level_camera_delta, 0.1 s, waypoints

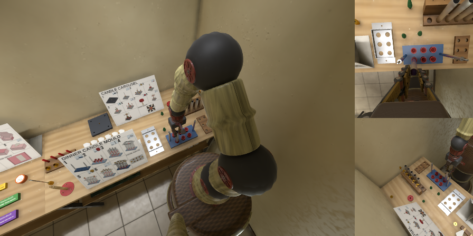R 1 848 387, 0 100 0, 90 0 43, 22. Base. Camera 1853, 0 87 50, 100 0 0

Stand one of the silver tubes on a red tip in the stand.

R500500501501501500491
